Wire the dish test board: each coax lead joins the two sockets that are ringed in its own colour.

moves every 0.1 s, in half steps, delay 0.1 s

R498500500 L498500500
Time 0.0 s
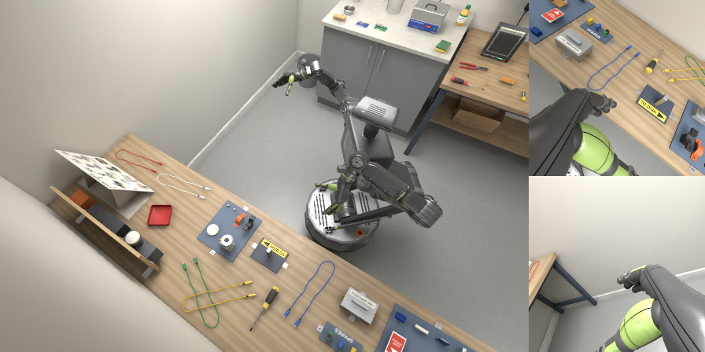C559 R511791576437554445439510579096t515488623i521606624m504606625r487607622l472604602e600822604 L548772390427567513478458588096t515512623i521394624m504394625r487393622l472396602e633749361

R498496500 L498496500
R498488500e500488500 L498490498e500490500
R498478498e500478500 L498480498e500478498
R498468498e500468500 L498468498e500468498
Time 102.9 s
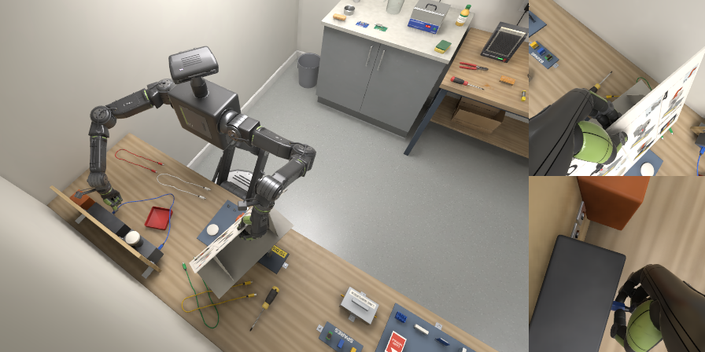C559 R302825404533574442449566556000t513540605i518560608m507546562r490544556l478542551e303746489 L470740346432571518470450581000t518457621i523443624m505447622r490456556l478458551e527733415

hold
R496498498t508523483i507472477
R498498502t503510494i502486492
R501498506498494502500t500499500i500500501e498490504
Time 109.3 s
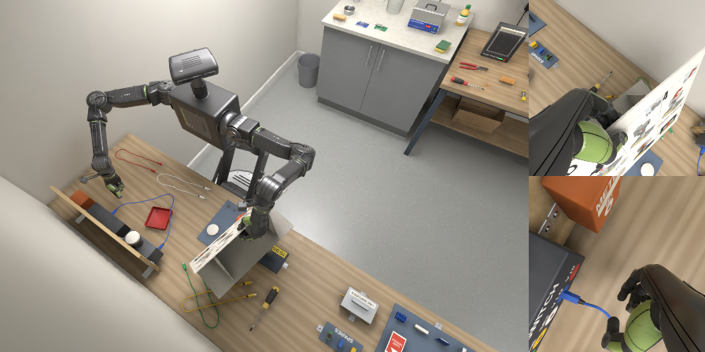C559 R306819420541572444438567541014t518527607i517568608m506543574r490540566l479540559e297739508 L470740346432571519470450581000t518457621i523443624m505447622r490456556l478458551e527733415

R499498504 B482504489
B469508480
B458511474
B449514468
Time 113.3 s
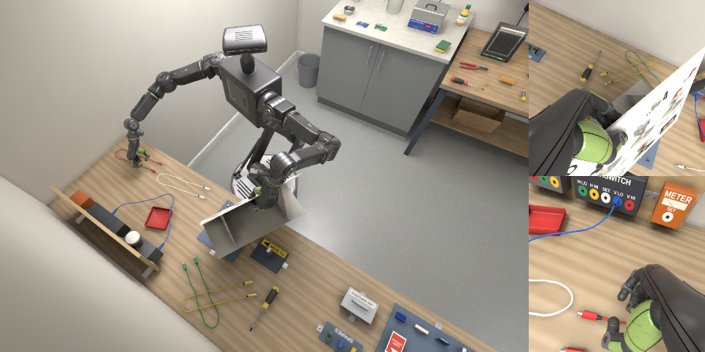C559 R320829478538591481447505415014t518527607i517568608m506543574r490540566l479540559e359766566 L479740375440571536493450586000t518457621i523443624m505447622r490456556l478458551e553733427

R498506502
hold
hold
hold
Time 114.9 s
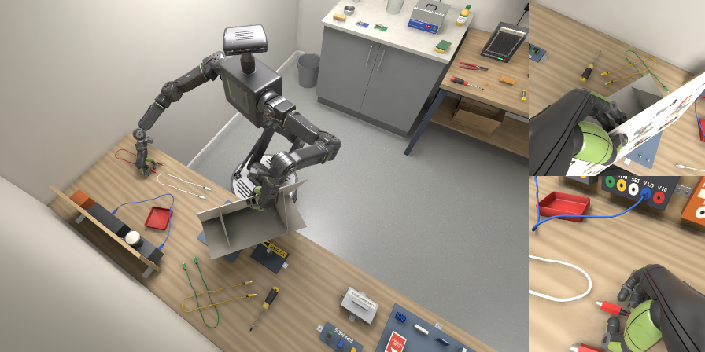C559 R327843475537591481455500411013t518527606i517566607m506543574r490540566l479540559e363775562 L479740376440571536493450586000t517459622i528446623m506447622r490456556l478458551e552733427

Rt501514495i502487495m500500497r500500497l500500497
R501500504t501511497i502491497m500500497r500500497 Lt503453461i491518490
Ri502491497m500500497r500500497l501501498
Rt501511495i502489496m500500497r500500497l501501498
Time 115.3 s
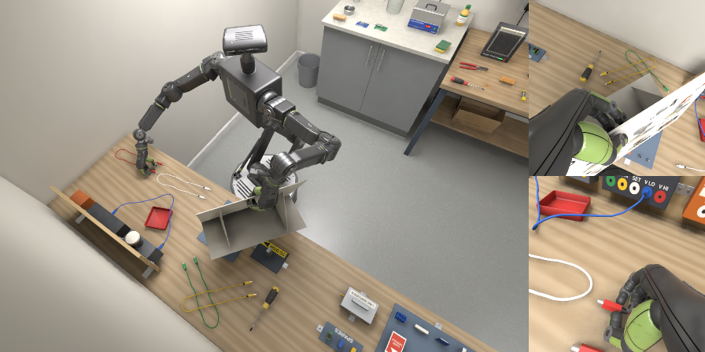C559 R327844475538591481455500411002t518534604i519559605m506543570r490540562l479540556e363775562 L479740375440571536493450586000t517459622i527445624m505447622r490456556l478458551e552733427

Rt500512495i501488495m501500497r500500497l500501498
Rt501512494i501487494m501500497l500500498
Rm500500497r500501497l500500498
hold
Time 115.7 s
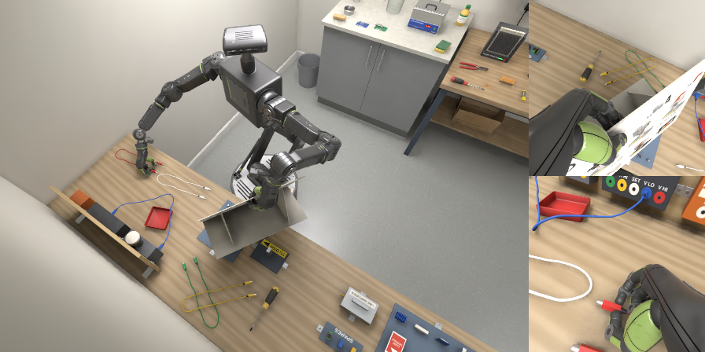C559 R327843475537591481455500411001t518535605i519558606m507543566r490540559l479541553e363775562 L479740375440571536493450586000t517458621i524444624m505447622r490456556l478458551e552733427

Rm500501498l500501498
hold
Rm500502499r499501499
hold
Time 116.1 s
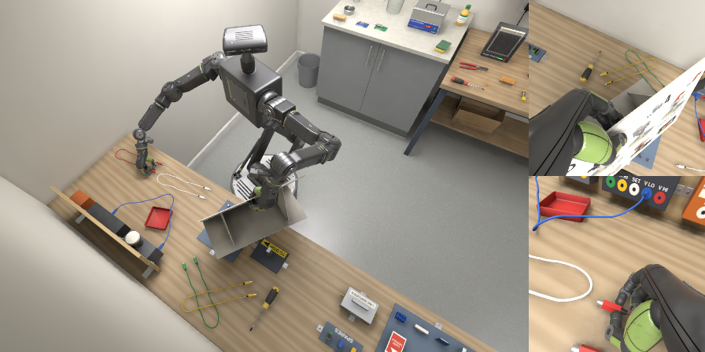C559 R327843475537591481455500411001t518535605i519558606m507544563r490541557l478541551e363775562 L479740375440571536493450586000t517458621i524444624m505447622r490456556l478458551e552733427

hold
R497472510500504500500t503521487i504481488m500500501r500501500
R490444515500510500500t504528479i506475481
R490430517500524500500t504527480r500501500e473442553
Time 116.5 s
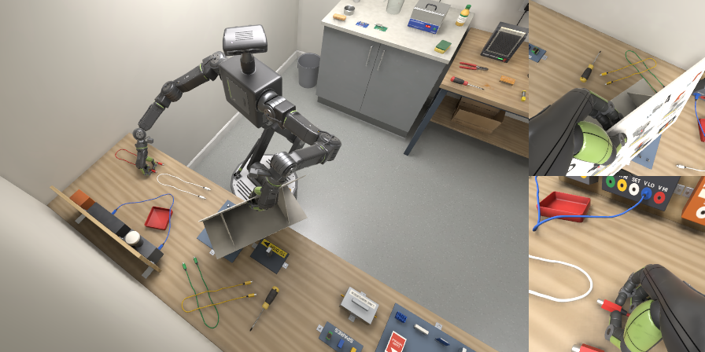C559 R327842475537591481454500411001t518535605i519558606m506545563r490542556l478542551e362774564 L479740375440571536493450586000t517458621i524444624m505447622r490456556l478458551e552733427

R497434520500536500500t503526482i506476483m500500498r500501499l500501499e472426559
R503438523500542500500t502522485i505479486r500501498e479420556
R503444521498542500500t501518489i504482489m500501497l500501499e487424543
R504450519498540500500t501519486i505481486m500501499r500501499e492442531
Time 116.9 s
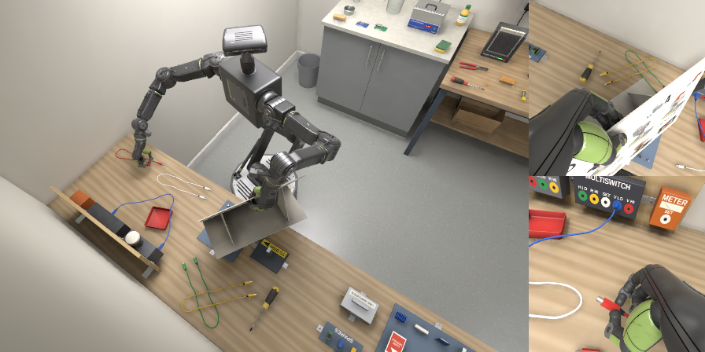C559 R326827478531591472435499424000t519536606i518557608m506545562r490543555l478542550e357760576 L479740375440571536493450586000t517458621i524444624m505447622r490456556l478458551e552733427

R506456517498538500500t501522484i505478483m500500501e498468532
R504458517498538500500t502525481i506476480r500500501l500499501e502500531
R504452519498546500500t503529476i507473475e506516533
R504442529500562502500e506514529
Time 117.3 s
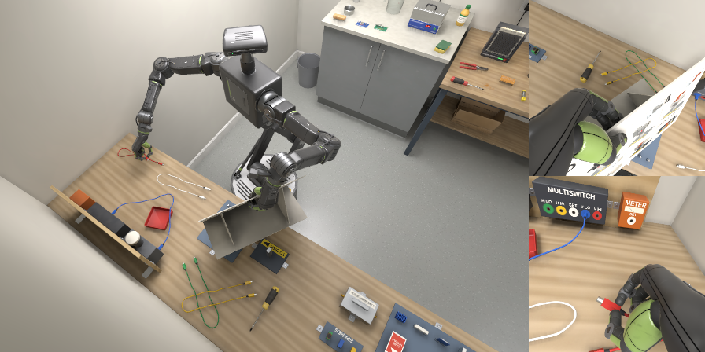C559 R327818481522590463417498444000t519536606i519558608m506545562r490544555l478543550e356752584 L479740375440571536493450586000t517458621i524444624m505447622r490456556l478458551e552733427

R506438535499572504500t503528477l501500500e502502512
R505442537497576506500t504529476i508471474
R506454535497572506500i508471473
R506466531499558506500
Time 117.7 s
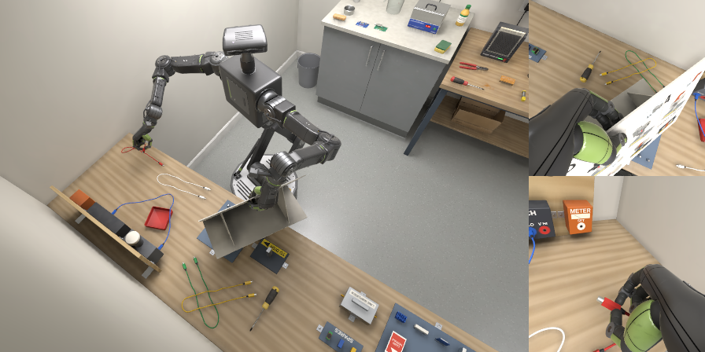C559 R327806487501590456400496491000t518537605i518559608m506545562r490543556l478542550e357754588 L479740375440571536493450586000t517458621i524444624m505447622r490456556l478458551e552733427

R505480523499540504500 Lt504454462i495521489m499519488
R502490512
Rt504527478
R499500504502500498500t503523482i507473477m500500499r499501499
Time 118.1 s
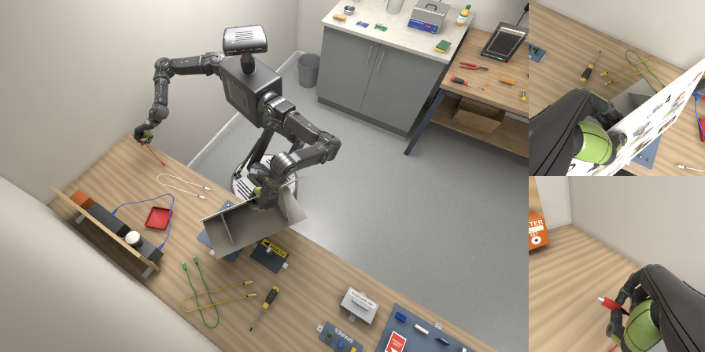C559 R328801492485589457403493521000t518538605i518559608m506545562r490543556l478542550e357754584 L479740375440571536493450586000t517458621i524444624m505447622r490456556l478458551e552733427

Rt502520486i506476481m500501498r499501498l500501499
Rt501516489i505479485
Rt501512492i504483488
Rm500499501l500499500
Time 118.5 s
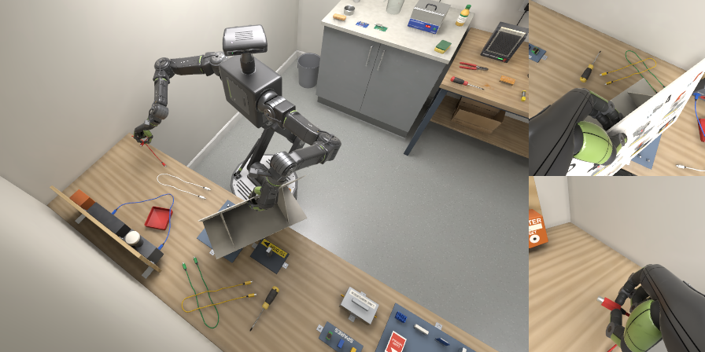C559 R327801492485590458402494521000t518537606i518558608m506546560r489544554l478543550e357754584 L479740375440571536493450586000t517458621i524444624m506447622r490456556l478458551e552733427

Rr500500501l500499501 B505501504
B515502512
B527504521
B538505529
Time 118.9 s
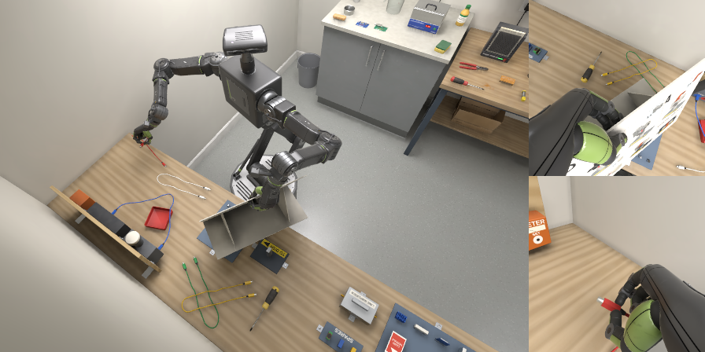C559 R327800489486589458402494520001t518536605i518558608m506545561r489544555l477542550e354754580 L480739375439571535492450586000t517458621i524444624m506447622r490456556l478458551e552733426

R493504493 B546507536
B551508540
B552508541
B553509542
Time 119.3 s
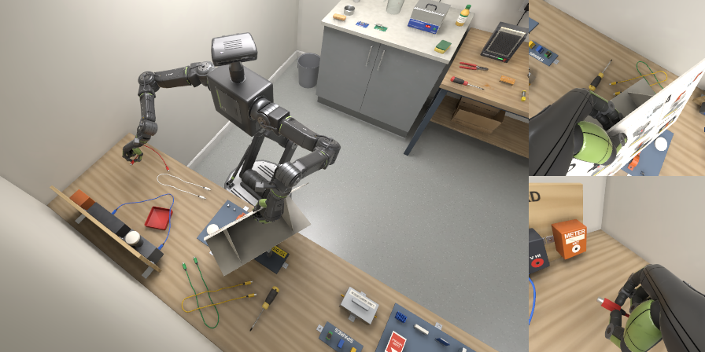C559 R320801458491590457401494510001t518536605i518558608m506545561r489544555l477542550e338754553 L483740360436571529483450585000t517458621i524444624m506447622r490456556l478458551e551733420

B549508540
B544507535
B536505529
B527504521
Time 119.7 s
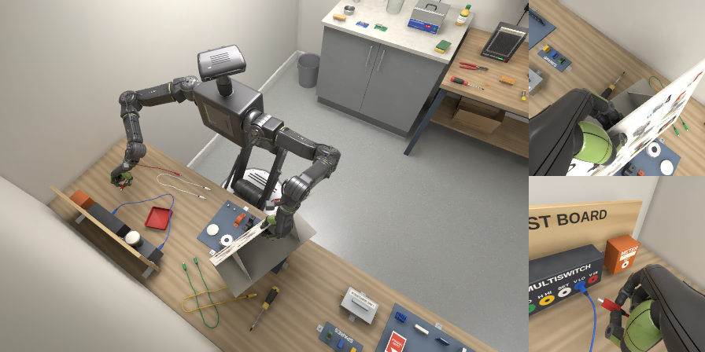C559 R317801423496590456400494498001t518536605i518558608m506545561r489544555l477542550e324754520 L491740345433571521473450582000t517458621i524444624m506447622r490456556l478458551e551734413

B516502513
hold
hold
Rt500514493m500500501
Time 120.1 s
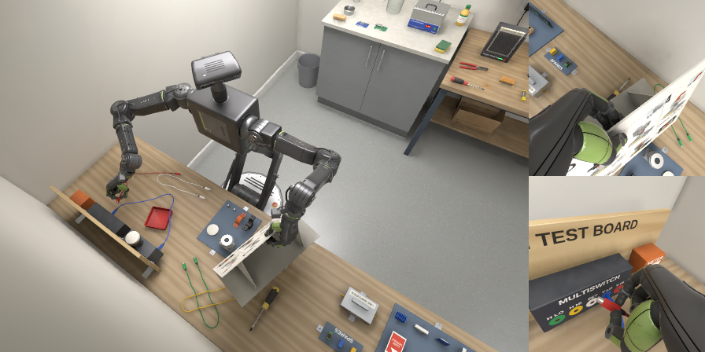C559 R316801410498590456400494493001t518536605i518558608m506545561r489544555l477542550e319754507 L494740340432571518469450581000t517458621i524444624m506447622r490456556l478458551e551734410

hold
hold
hold
hold
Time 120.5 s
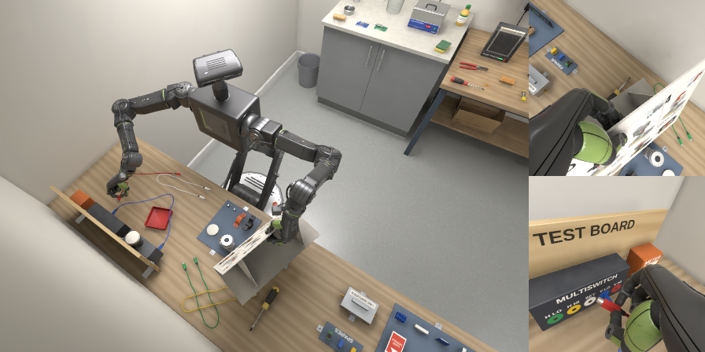C559 R317801411497590456400494494001t518536606i518557608m506545562r489544555l477542550e319754507 L494740341432571518469450581000t517458621i524444624m506447622r490456556l478458551e551733410

hold
hold
hold
Lt504454461i495522488m499518489
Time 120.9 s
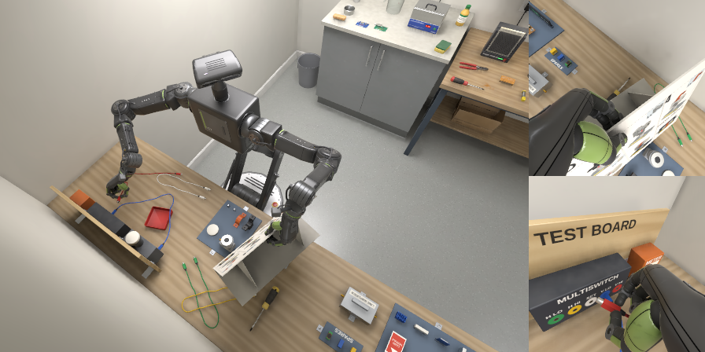C559 R317801411497590456400494494001t518535606i518557607m506545562r489544555l477542550e319754507 L494740340432571518469450581000t517458621i524444624m506447622r490456556l478458551e551733410

hold
hold
Li497521489
hold
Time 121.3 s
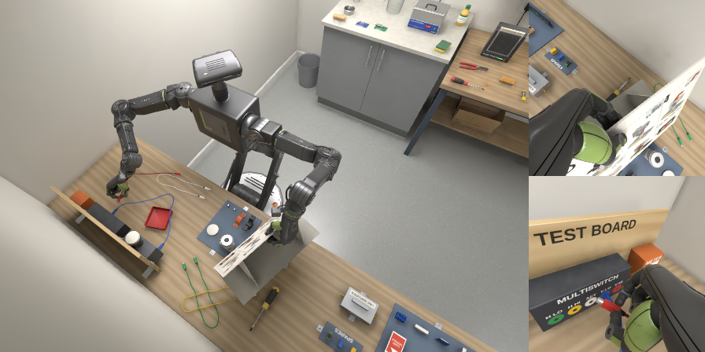C559 R317801411497590456400494494001t518535606i518557607m506545562r489544555l477542550e319754507 L494740340432571518469450581000t516458621i522444624m505447622r490456556l478458551e551733410

hold
R496494518503510490500
R492488535509524477500
R487482553510534467500
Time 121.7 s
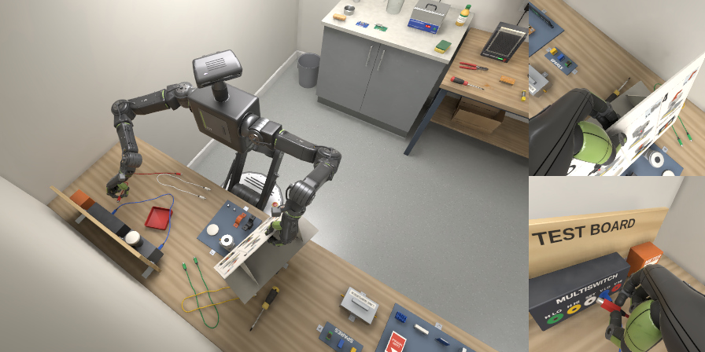C559 R316801412499590457400497496001t518535606i518557607m506545562r489544555l477542550e319754508 L494740340432571518469450581000t516457621i521444624m505447622r490456556l478458551e551733410

R486484565509540459500t501516491i504483487
R485504571506542452500
R485530571504542452500t502519488i505480484l501500501
R486562565501536458500l501500500
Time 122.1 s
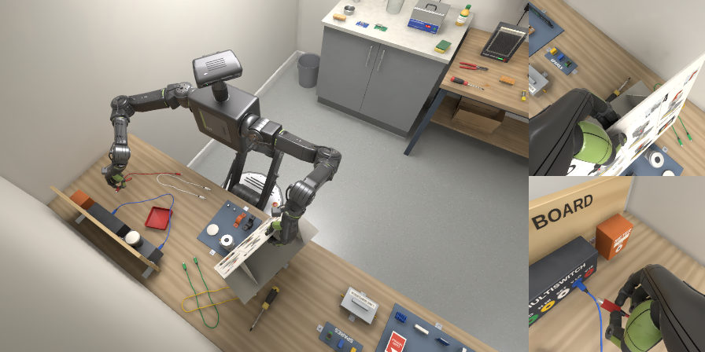C559 R314799424515591460406526524001t518535606i519557607m506545562r489544555l477542550e318752514 L494740340432571518469450581000t516457621i521444624m505447622r490456556l478458551e551733410

R489580555497530463500t501515492i504484488
R493574539495522473500i504485489e503516537
R494556530496516481500 Li499520490
R496528516t501518489i504482486
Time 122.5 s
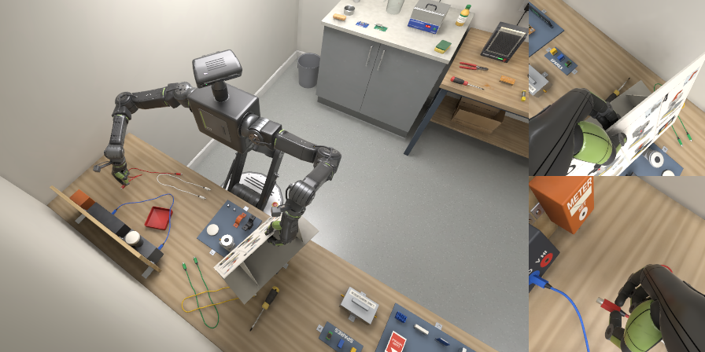C559 R312814435529584454425550543001t518535606i519557607m506545562r490544555l478542550e319756523 L494740341432571518469450581000t516457621i521444624m505447622r490456556l478458551e551733410

R499508506500502498500t501515492i504484489
hold
hold
hold
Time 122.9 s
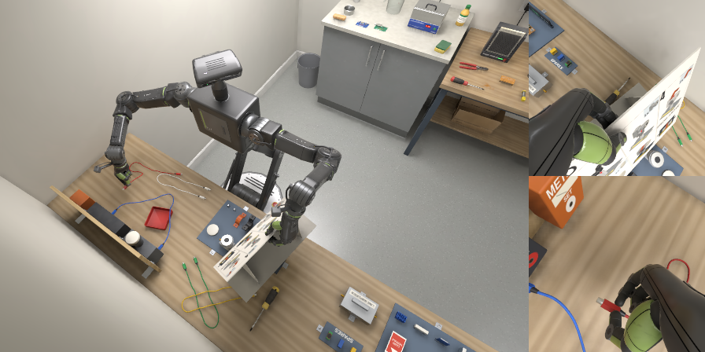C559 R312818437531583453428553546001t518535606i519557607m506545562r490544555l478542550e319757525 L494740340432571518469450581000t516457621i519444623m505447622r490456556l478458551e551733410

hold
R499498504
hold
R491504491
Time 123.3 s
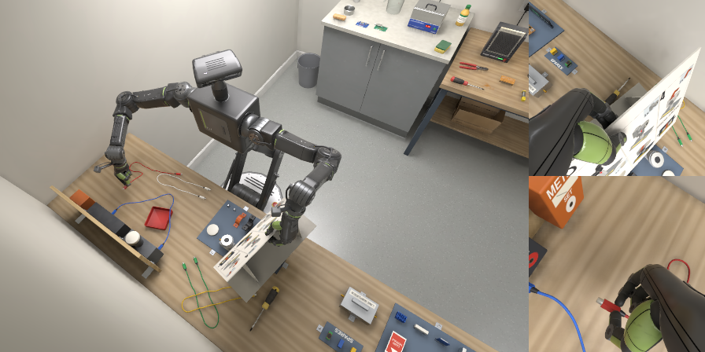C559 R312818437531583453428553546001t518535607i519557607m506545562r490544555l478542550e319757525 L494740340432571518469450581000t516457621i519444623m505447622r490456556l478458551e551733410

R479514473 Lt504455463i501520491
R469524458
R462530447
R462528449t501517490i504483487
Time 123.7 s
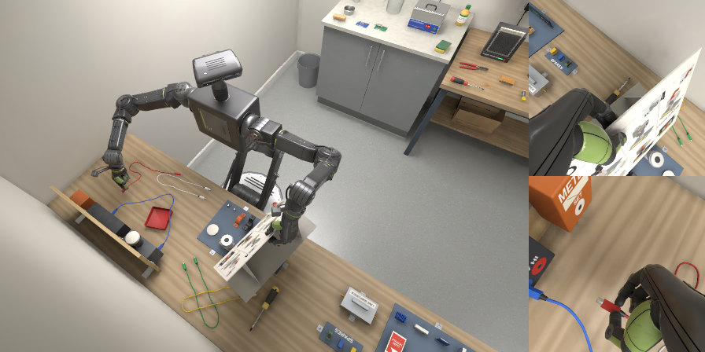C559 R308821432531583453428553546001t518535607i519557607m506545562r490544555l478542550e319759519 L494740341432571518469450581000t516457621i519443624m505447622r490456556l478458551e551733410

R467524456t502520488i505481485
R479514473t502523485i505479482
R493504491t503526482i506476479
R498498502i506477480
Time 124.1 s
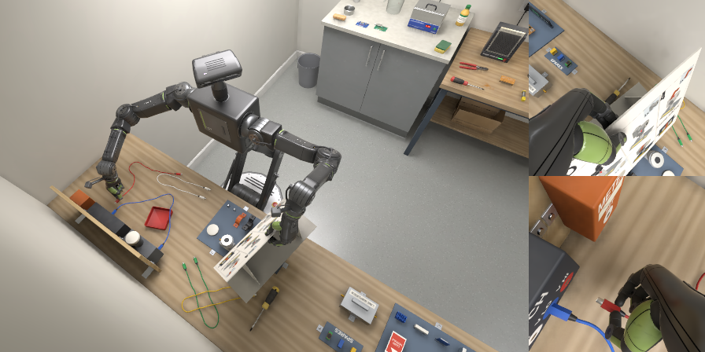C559 R302826422531583453429553546001t518535607i519557607m506545562r490544555l478542550e321762508 L494740340432571518469450581000t516457621i519443624m505447622r490456556l478458551e551733410

Rt502522486i505480483m500500499r500500499l500500499
Rt501517489i504483487
Rt501515491i504485489
Rl501500501
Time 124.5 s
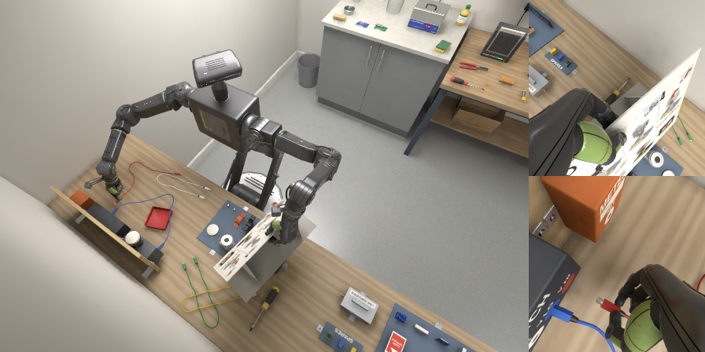C559 R301826422531583453428553546001t518535607i519557607m506545561r490544555l477542550e321762508 L494740341432571518469450581000t516457621i519443624m505447622r490456556l478458551e551733410

hold
hold
R486496486498496500500
R473494470498494500500e505494462
R470494464498494500500
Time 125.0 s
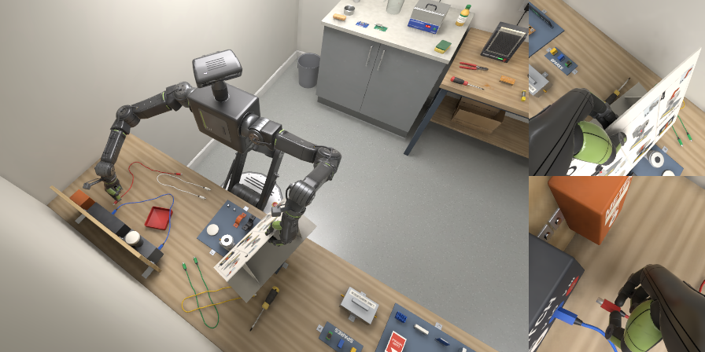C559 R299826420532582453428553544001t518535607i519557607m506545561r490544555l478542550e321763507 L494740341432571518469450581000t516457621i519443624m505447622r490456556l478458551e551733410

R474496466m500500501r500500501
R483496478
R490496487
R493498493 Lt503455463i500520490m499519488
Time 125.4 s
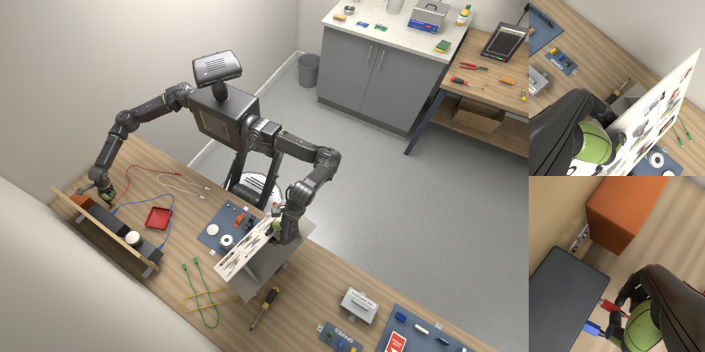C559 R295826413533582453427553543001t518535607i519557607m506545562r490544556l478542551e323762498 L494740340432571518469450581000t516457621i519443624m505447622r490456556l478458551e551733410

R495498495
R495496493t502518489i504482487
R495496493t504522486i505480484 Li494518491
Rt505525484i506477481 Lt504453462i493515493
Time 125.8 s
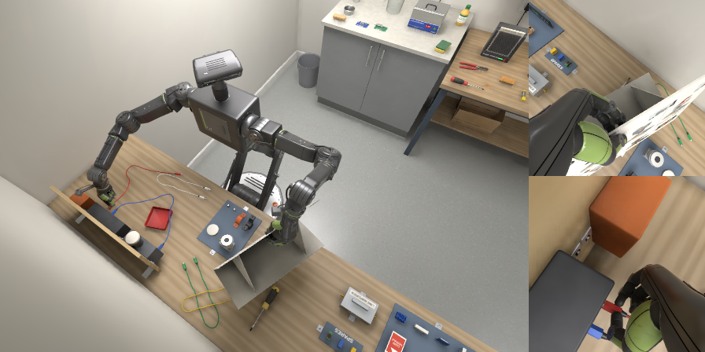C559 R294826412533582454427553543001t515535606i519557607m506545562r490544556l478542551e323762496 L494740341432571518469450581000t516459622i527446623m506446622r490456556l478458551e551733410

R497496496t506527481i506475478
Rt507529477i507473474
Rt508530476i507472473 Li498518491
hold
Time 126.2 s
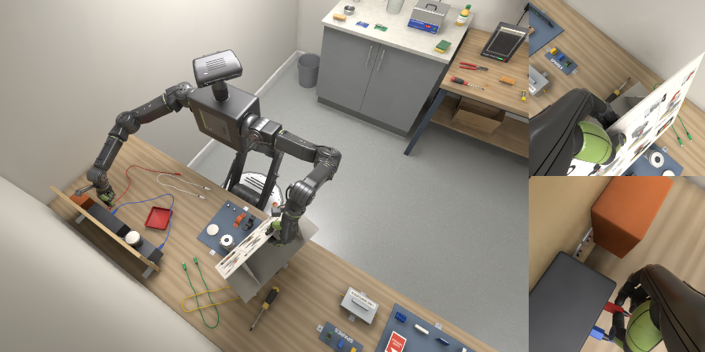C559 R294826412533582454427553543000t514536606i519558608m506545562r490544556l478542551e324762495 L494740341432571518469450581000t515457621i520443624m506446622r490456556l478458551e551733410

Rt509529477i508471472 Lt504455463i500521490
R501496504
R510496517t509526480i508469470
R518498531 Li497519491
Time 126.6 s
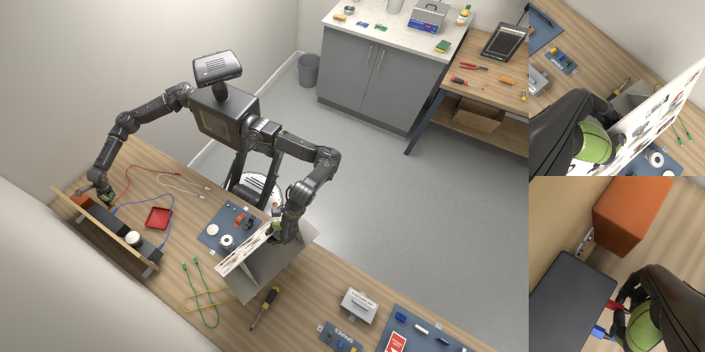C559 R294826412532582453427553543000t515539605i518560608m506545562r490544556l478542551e323762496 L494740340432571518469450581000t516458622i523444624m506446622r490456556l478458551e551733410

R523498541t507523484i507471474r500500499
R525498543t506519488i506474479m500501498r500501498l500501499
R525498541t505515491i505477482l500501498
R518500531t505512494i504480486 Li501520490
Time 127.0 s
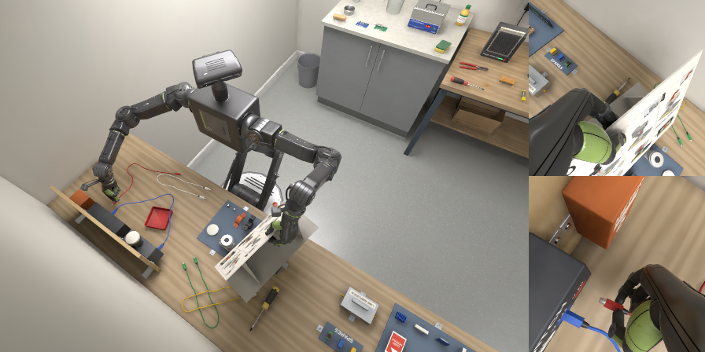C559 R299826420532582453427553542000t515538605i519559608m506546561r490544555l478543550e321762505 L494740341432571518469450581000t515457621i519443624m506446622r490456556l478458551e551734410

R508500515t505512494i504483487l500499500
Rm500499501r500500501l500499501
hold
hold
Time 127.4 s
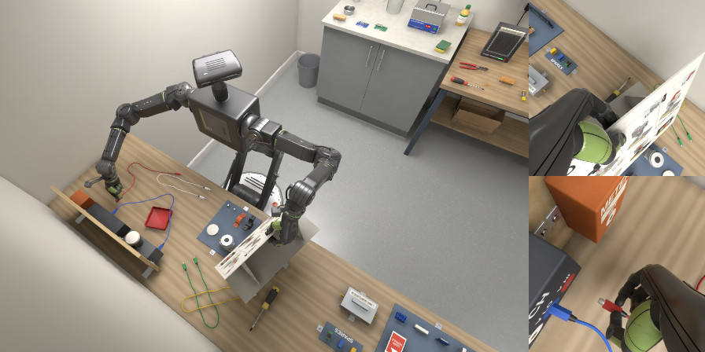C559 R301826422532582453427553543001t518535607i519557607m506546561r490544555l477542550e320762509 L494740340432571518469450581000t515457621i519444624m506446622r490456556l478458551e551733410

Rt502515492i504485489m500500501r500499500l501500501
hold
R496496498
R484494482498500502500
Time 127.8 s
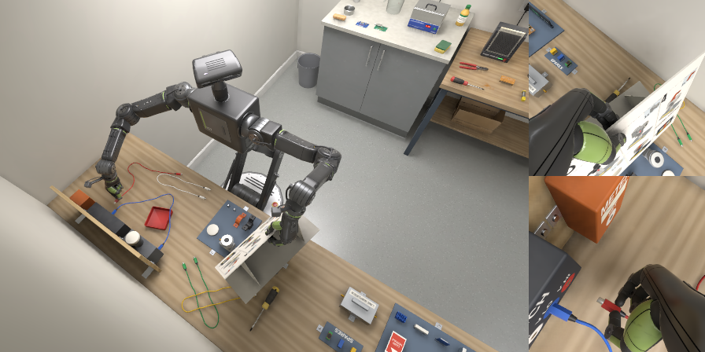C559 R301826422532582453427553543001t519535607i519557607m506545562r490543555l478542550e320762509 L494740341432571518469450581000t515457621i519444624m506446622r490456556l478458551e551733410

R474494464496498503500
R471496460e508496453
R474496464498500502500
R483496478
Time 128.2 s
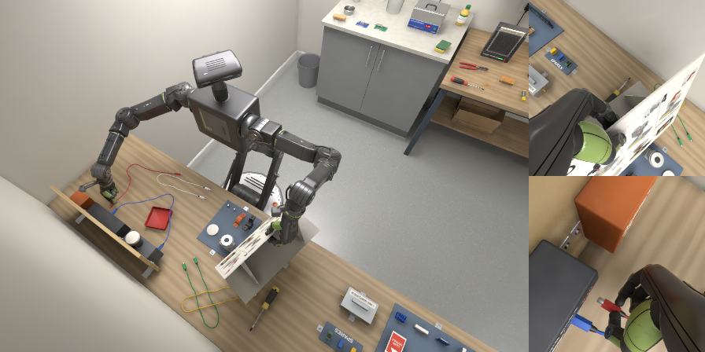C559 R296825415532582452426553541001t519535607i519557607m506545562r490543555l478542551e322762502 L494740340432571518469450581000t515457621i519444624m506446622r490456556l478458551e551733410

R489496489
R493496493
R493496491t502517490i504484488
R493498489t503520488i504481486
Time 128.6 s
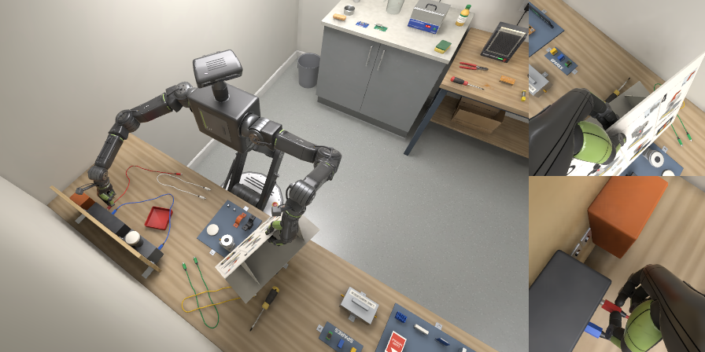C559 R294825412531582452426553541001t517535607i519557607m506545562r490543555l478542551e323762498 L494740341432571518469450581000t515457621i519444624m506446622r490456556l478458551e551733410

R493496491t504523485i505479483
R495496491t506526481i506477480
Rt507529478i506474477
Rt508531475i507473474
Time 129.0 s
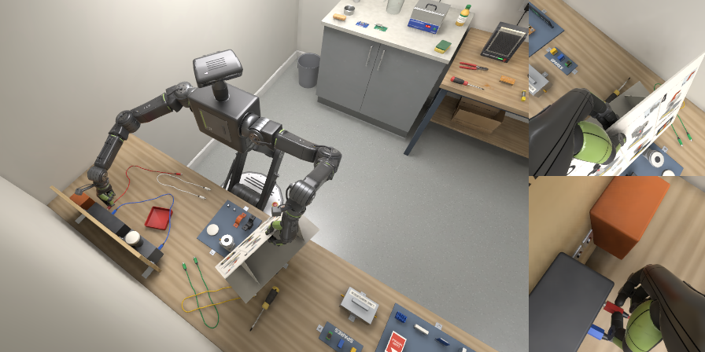C559 R294825412531582452426553541001t515535607i519557607m506545562r490543555l478542551e323762497 L494740341432571518469450581000t515457621i519444624m506446622r490456556l478458551e551733410

hold
hold
R506496513t509530476
R518498531
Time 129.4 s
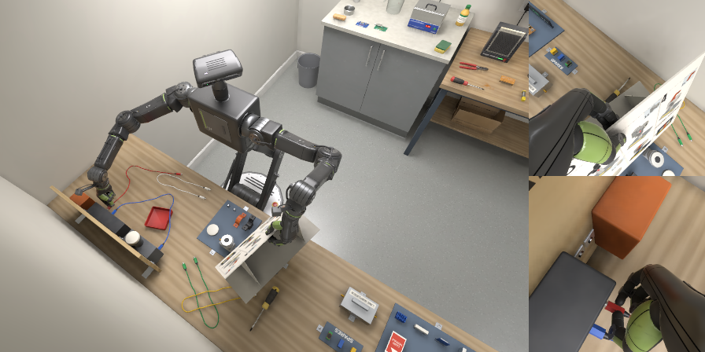C559 R294825412531582452426553541000t515537606i519558607m506545562r490543555l478542551e323762496 L494740341432571518469450581000t515457621i519444624m506446622r490456556l478458551e551733410

R530502550t508528478i507472476
R533498555t506525481i506475479m500500499r500501499l500500499
R521496539t506521485i505478483m500501498r499501498l500501498
R508498517t505518489i504481487 Lm499520487
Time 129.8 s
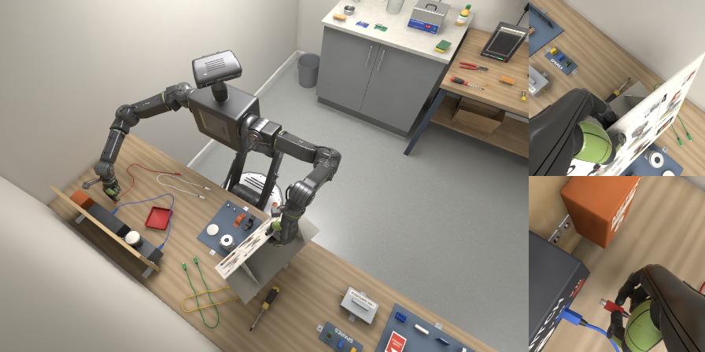C559 R300825420531582451425552541000t516536607i519558607m506545562r490544555l478542550e321762507 L494740340432571518469450581000t515457621i519444624m506446622r490456556l478458551e551733410

Rt505514492i503484490l501500500
Rm500499501r500500501
R500498500m500499502l500499502
hold
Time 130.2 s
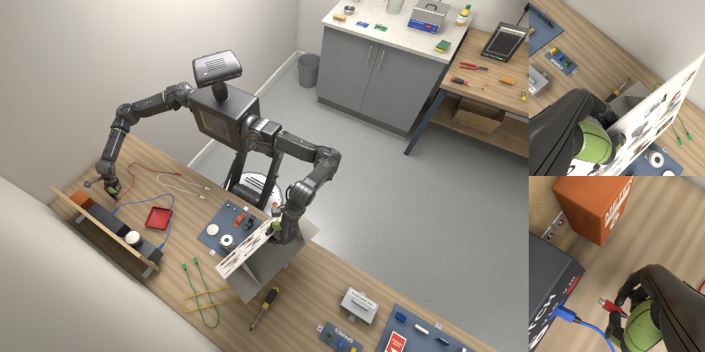C559 R300825421531582452426553541001t519535607i519557607m506546561r490544554l478542549e320762509 L494740340432571518469450581000t515457621i519444624m505446622r490456556l478458551e551733410

hold
R499496504
hold
R500498502
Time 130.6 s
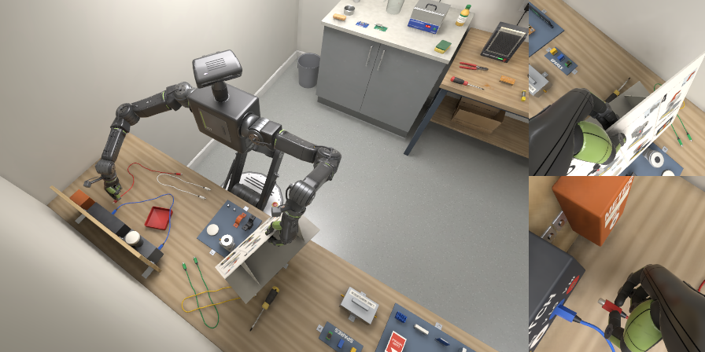C559 R300825421531582452426553541001t519535607i519557607m506545562r490544555l477542551e320762509 L494740341432571518469450581000t515457621i519444624m505446622r490456556l478458551e551733410

hold
hold
R488502486504498497500
R476504469509494495500
R474502463506496497500
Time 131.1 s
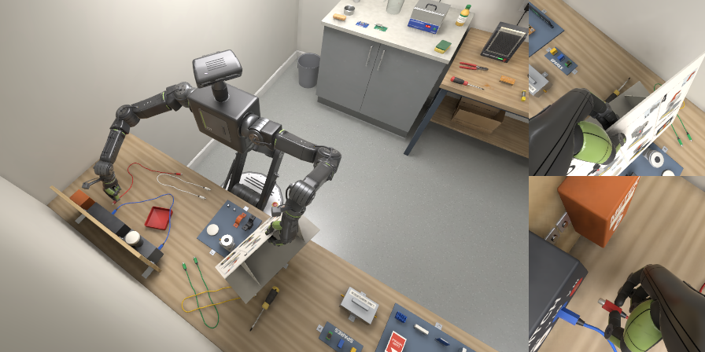C559 R298825419533582454426553541001t519535607i519557607m506545562r490544555l477542551e321762507 L494740341432571518469450581000t515457621i519444624m505446622r490456556l478458551e551733410

R478502469504498499500
R482500480
R489496489e505490474
R493496493t503516490r500500501l501500500e504492484
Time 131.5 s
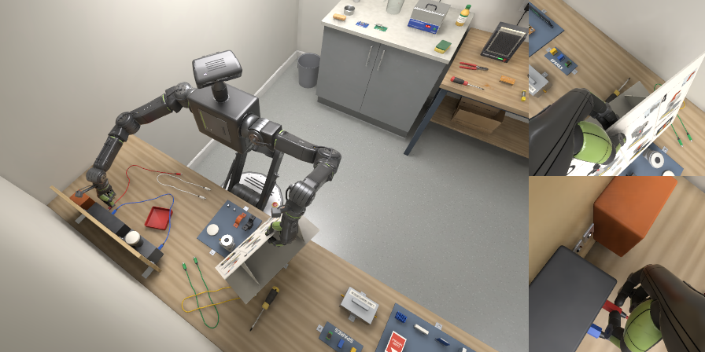C559 R294826413535583457426553542001t519535607i519557607m506545562r490544555l477542551e324763495 L494740340432571518469450581000t515457621i519444624m505446622r490456556l478458551e551733410

R495496493
R495496493t503519488i504483488
R495496493t503522485i504480485
R495496493t504525482i505478483
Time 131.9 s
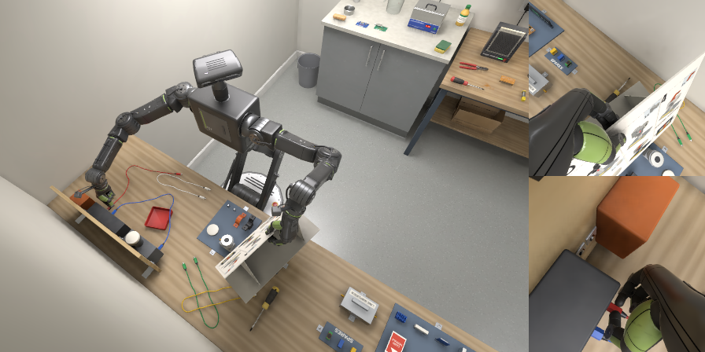C559 R294826412535583457426553542001t518535607i519557607m506545562r490544556l478542551e324762493 L494740341432571518469450581000t515457621i519444624m505446622r490456556l478458551e551733410

Rt505528479i506476480
Rt505530476i507474477
Rt505531474i507473476
hold
R495498493
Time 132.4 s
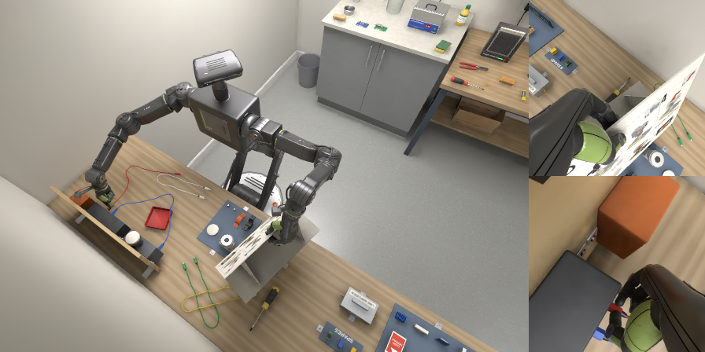C559 R294826412535583457426552542001t518536607i519558607m506545562r490544556l478542551e324762493 L494740341432571518469450581000t515457621i519444624m505446622r490456556l478458551e551733410

R493498489
R493496489
R493496491
Li500521489m499521486
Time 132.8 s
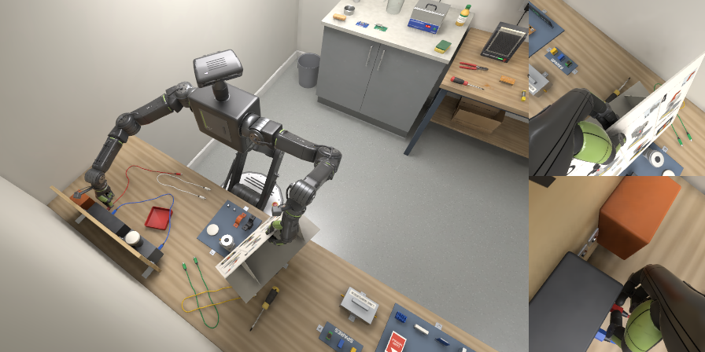C559 R293826411535583457426552542000t517537607i518558607m506545562r490544556l478542551e325762492 L494740341432571518469450581000t515457621i519444624m505446622r490456556l478458551e551733410

hold
Rt506524482i506477482
R497498496t502509495i502491495 Li498518491
R500498498t500499500i500501500
